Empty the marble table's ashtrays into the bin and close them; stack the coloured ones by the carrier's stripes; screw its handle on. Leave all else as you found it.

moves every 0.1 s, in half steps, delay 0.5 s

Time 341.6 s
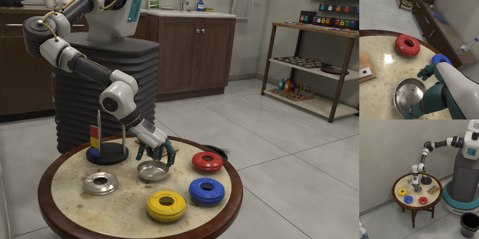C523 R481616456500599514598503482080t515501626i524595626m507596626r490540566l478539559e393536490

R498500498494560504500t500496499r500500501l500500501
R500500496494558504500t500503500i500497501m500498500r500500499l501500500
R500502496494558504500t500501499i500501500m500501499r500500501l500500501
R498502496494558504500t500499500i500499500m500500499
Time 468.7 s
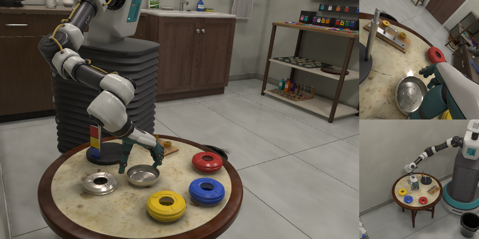C523 R472617448502600501581498559096t515488623i523605624m505606625r487566615l475575609e406546490

R502498502498494500500r500500499
R506500502498484500500
R510510500500478500500
R510522500500480500500
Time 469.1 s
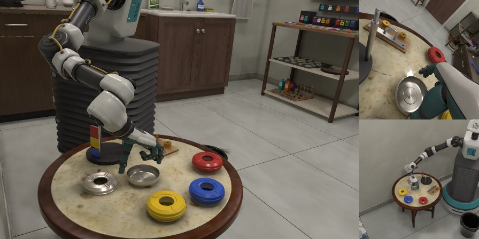C523 R472617448502600501581498559096t515488623i524606624m506606625r490540567l479538563e406546490

R508528504500486502500
R502526504
R500518504
hold
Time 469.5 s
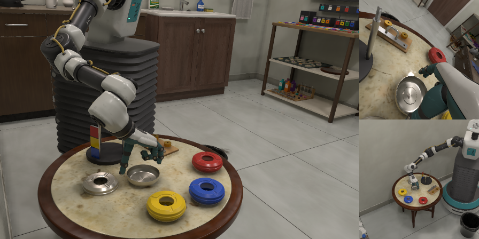C523 R473617448502600501578498563096t515487623i524606624m506606625r490540566l479539560e408547491

hold
hold
Rt500512501i500486501m500488500
hold
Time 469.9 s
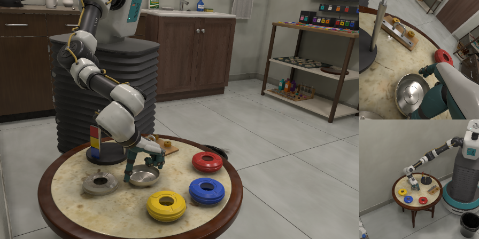C523 R475623448501600501571498570096t515488623i524606624m506606625r490540566l479539560e419552493

Rt500511502i500491501m500488500
Rt501509504i499500501m500502500l500500499
Rt501518506i499496502m500498501r500500498l500500497
Rt501525506i499490503m500493501r500500497l501500497
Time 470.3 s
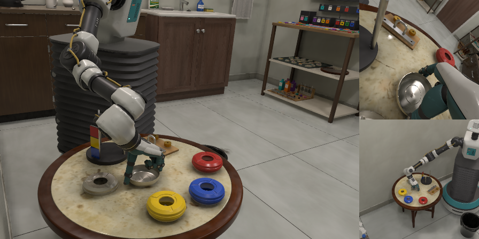C523 R475625448501600501571499570096t515488623i524606624m506606625r490540566l479539560e420553493

Rt501524504i499486503m500489501
Rt500521503i499484503m500488500r500500497l501501497
R498492504500504498500r500500497
R498480504500510498500i499486502
